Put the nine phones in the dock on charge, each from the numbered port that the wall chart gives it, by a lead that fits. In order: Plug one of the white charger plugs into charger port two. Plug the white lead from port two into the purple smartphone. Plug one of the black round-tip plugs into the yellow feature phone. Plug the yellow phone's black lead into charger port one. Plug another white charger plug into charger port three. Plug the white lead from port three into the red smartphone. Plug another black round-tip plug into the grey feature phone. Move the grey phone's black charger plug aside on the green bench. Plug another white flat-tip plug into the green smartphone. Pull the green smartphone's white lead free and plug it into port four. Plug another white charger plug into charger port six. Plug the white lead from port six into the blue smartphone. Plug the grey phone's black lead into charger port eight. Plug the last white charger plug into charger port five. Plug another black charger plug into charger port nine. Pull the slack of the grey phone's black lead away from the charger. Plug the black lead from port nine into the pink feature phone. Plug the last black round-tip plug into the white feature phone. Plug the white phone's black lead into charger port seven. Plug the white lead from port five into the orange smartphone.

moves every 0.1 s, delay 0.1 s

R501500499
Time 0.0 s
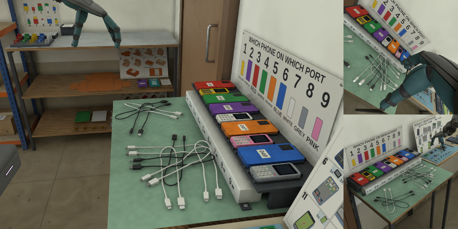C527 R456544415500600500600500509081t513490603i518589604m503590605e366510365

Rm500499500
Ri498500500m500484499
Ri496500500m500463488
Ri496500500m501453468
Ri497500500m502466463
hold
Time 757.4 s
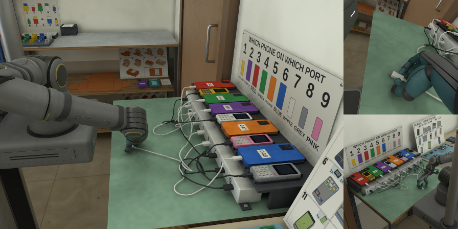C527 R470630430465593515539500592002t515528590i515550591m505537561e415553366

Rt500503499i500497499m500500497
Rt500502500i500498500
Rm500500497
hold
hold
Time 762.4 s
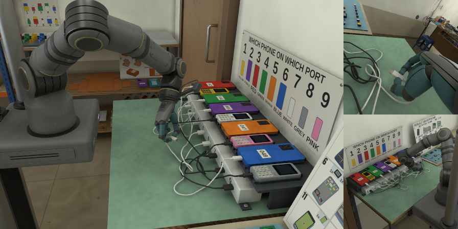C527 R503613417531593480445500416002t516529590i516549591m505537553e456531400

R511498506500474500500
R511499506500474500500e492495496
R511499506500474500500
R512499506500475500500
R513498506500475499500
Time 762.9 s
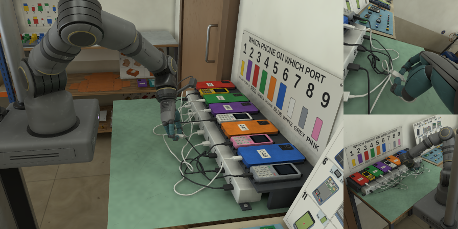C527 R507613420536593492478500402002t516529590i516549591m505537553e453528398

R517499506500477499500
R521499507499479499500
R527500508498482498500
R531500508498485497500e509508501
R533500508498488497500
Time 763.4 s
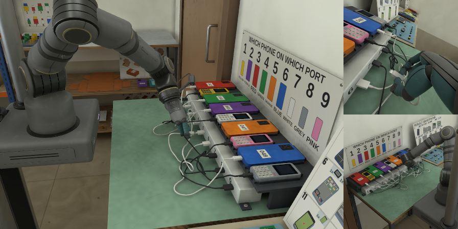C527 R516612424539592501507498400002t516529590i516549591m505537553e453528398

R532500507498490497500t500507497i501494497
R523500505498493498500t500508496i501493496
Rt500509495i501492495
Rt500505498i501495498
hold
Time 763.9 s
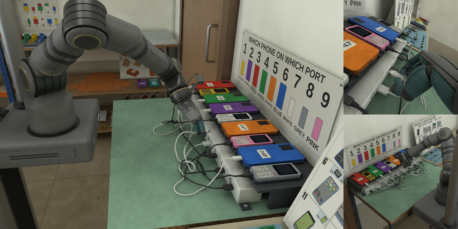C527 R525613426541591503516496401002t516529590i515549591m505537553e456531399

hold
hold
hold
R506500500500499500500
R512500501500498500500
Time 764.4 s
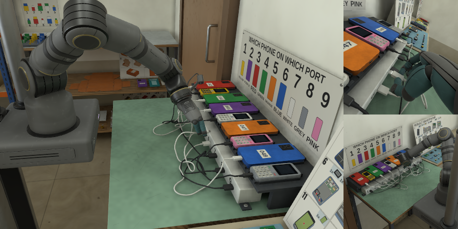C527 R525613426541591503517496401002t516529590i516549591m505537553e456531399

R517500502
R518500503500497500500
R518500503
R518500503500497500500
R516500503
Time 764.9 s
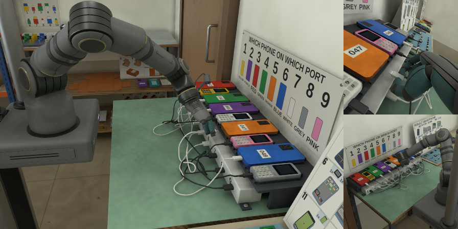C527 R532613427540591504520496402002t516529590i516549591m505537553e459533401

R512500502
R509500501
R507500501
hold
hold
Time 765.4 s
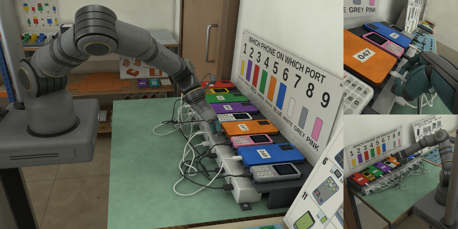C527 R536613428540591505521496402002t515529590i516549591m505537553e461535402

Rt501507497i501494497
Rt501508496i501493496
Rt501509495i501492495
Rt502511495i502490495
R502500500t503517490i503485490m500500501
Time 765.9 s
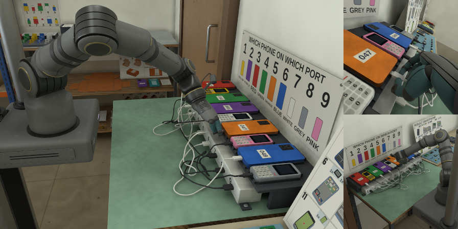C527 R536613428541591505521496402002t515529590i516549591m505537553e461535402

Rt504521486i504480486
R503499501t504522485i502480485
R503500500i504479485
R504500500t504523484m500500499
R504500500
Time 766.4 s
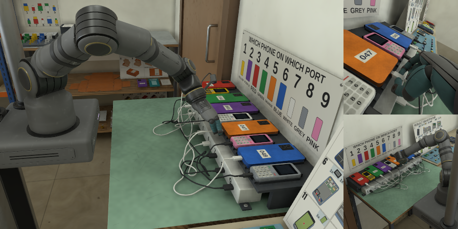C527 R536613428540591505521496402001t515529590i515549592m505537553e461535402

R505499500
hold
R505500500
Re502504499
hold
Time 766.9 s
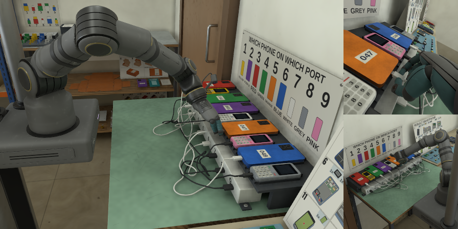C527 R537613428540591504521495402001t514530591i515549592m505537553e461535402

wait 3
R505500501
hold
R506500501
R507500501
R507500502
